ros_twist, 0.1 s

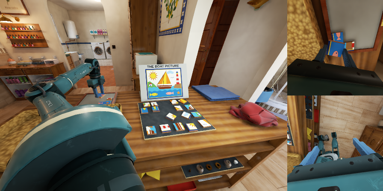R 357 -214 398, 0 0 -100, 0 -100 0, 110. L 142 743 111, 0 0 -100, 75 67 0, 49. Base. Head 57 30. Camera 78 76 441, 47 73 -50, 84 -55 0

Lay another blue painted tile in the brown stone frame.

right_twist: {linear: {x: 0.000, y: 0.000, z: 0.000}, angular: {x: 0.00, y: 0.00, z: 0.00}}
right_gripper: {position: 0.110}
left_twist: {linear: {x: -0.131, y: 0.108, z: -0.129}, angular: {x: 0.01, y: -0.04, z: 0.96}}
left_gripper: {position: 0.043}
cmd_vel: {linear: {x: 0.000, y: 0.000}, angular: {z: 0.00}}
head: {pan: 0.00, tilt: 0.00}
